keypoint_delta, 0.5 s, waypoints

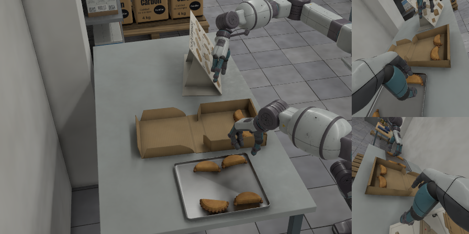R 152 1052 1724, -9 97 -21, -38 -23 -90, 67, tips 21 -1 153, 22 118 154, 9 54 93. L 218 1090 1256, 0 100 0, 71 0 -71, 44, tips 22 -26 153, 30 -90 155, 6 -90 155. Base. Camera 1195, -3 60 80, 100 5 0

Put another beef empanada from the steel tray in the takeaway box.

R500500500501501504498499496t501499500i500500500m500500500 L487503378473500481531500523t500500500i500500500m500500500 B500500500
